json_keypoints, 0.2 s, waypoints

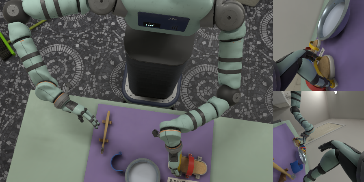R 505 -226 162, 50 50 -71, 16 75 65, 81, tips 13 -11 103, 18 89 104, 4 90 106. L 599 143 43, 1 40 -92, -100 -5 -3, 68, tips 10 0 104, 18 -85 104, 1 -75 105. Base. Camera 642 -23 1170, -27 -4 -96, -15 99 0
{"right": {"points": [445.2, -286.7, 246.7, 497.3, -263.9, 129.6, 513.1, -188.7, 194.5], "thumb": [12.7, -10.7, 103.1], "index": [18.1, 88.7, 104.4], "middle": [3.5, 89.8, 105.8]}, "left": {"points": [598.1, 95.5, 152.7, 555.7, 141.3, 41.3, 643.1, 145.4, 44.1], "thumb": [10.1, 0.0, 104.4], "index": [18.2, -85.5, 104.3], "middle": [1.5, -74.9, 105.4]}, "base": [0.0, 0.0, 0.000]}

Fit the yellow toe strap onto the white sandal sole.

{"right": {"points": [447.1, -286.0, 246.4, 498.9, -263.5, 129.2, 515.0, -188.2, 193.9], "thumb": [12.7, -10.3, 103.6], "index": [18.1, 88.9, 104.5], "middle": [3.6, 89.4, 105.7]}, "left": {"points": [599.1, 97.1, 138.2, 563.6, 143.5, 27.2, 636.1, 146.3, 28.9], "thumb": [16.2, -50.2, 92.3], "index": [17.4, -47.3, 102.4], "middle": [3.7, -66.6, 104.5]}, "base": [-0.1, 0.1, 0.000]}
